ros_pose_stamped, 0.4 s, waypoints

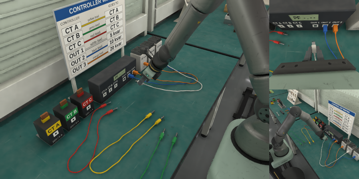R 576 -117 77, 53 6 -85, 9 -100 -1, 15. Base. Camera 139 584 684, 44 -65 -62, -83 -56 0
pose: {position: {x: 0.5761, y: -0.1172, z: 0.0775}, orientation: {x: -0.960, y: -0.043, z: -0.276, w: 0.017}}
gripper: {position: 0.0150}
base: {forward: 0.0000, left: 0.0000, turn_left: 0.000}

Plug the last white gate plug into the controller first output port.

pose: {position: {x: 0.6327, y: -0.1193, z: 0.0594}, orientation: {x: -0.960, y: 0.004, z: -0.280, w: -0.002}}
gripper: {position: 0.0000}
